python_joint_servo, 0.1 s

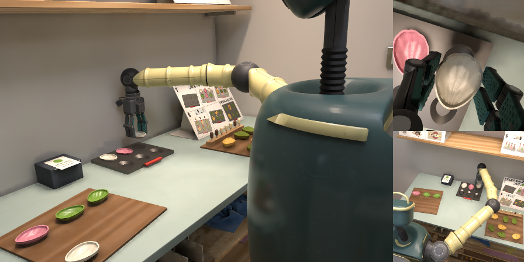R joints 104 39 74 64 102 89 -154, 943 -366 87, 0 0 -100, -5 -100 0, 57. Torso joints 530. Base. Camera -109 654 514, 56 -78 -29, -82 -57 -5
arm.servo_j([1.812, 0.678, 1.298, 1.109, 1.786, 1.549, -2.692])
arm.gripper.move(0.057)
torso.move(0.530)
base.move(0.000, 0.000, 0.000)

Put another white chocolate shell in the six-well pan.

arm.servo_j([1.793, 0.679, 1.292, 1.114, 1.781, 1.526, -2.689])
arm.gripper.move(0.054)
